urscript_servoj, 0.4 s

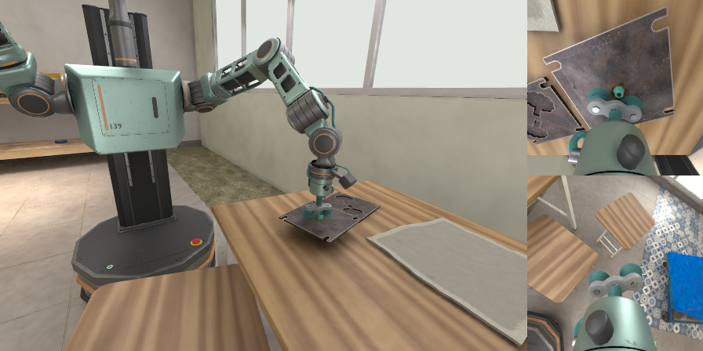R joints 152 16 16 111 21 -1 130, 625 -258 767, 64 -1 -77, 49 -76 43, 40. L joints 114 22 25 70 42 -38 120, 643 353 559, 0 0 -100, -36 -93 0, 0. Torso joints 332. Camera 1044 -52 852, -81 49 -33, 51 86 2
servoj([2.6498, 0.2791, 0.2768, 1.9401, 0.3746, -0.0213, 2.2680]) # right
rq_move(0) # right
servoj([1.9845, 0.3889, 0.4445, 1.2137, 0.7380, -0.6658, 2.1003]) # left
rq_move(255) # left
set_torso([0.332])

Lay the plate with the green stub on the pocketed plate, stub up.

servoj([2.6505, 0.2800, 0.2763, 1.9425, 0.3742, -0.0192, 2.2680]) # right
servoj([2.0076, 0.3839, 0.4247, 1.2283, 0.7206, -0.6771, 2.1164]) # left
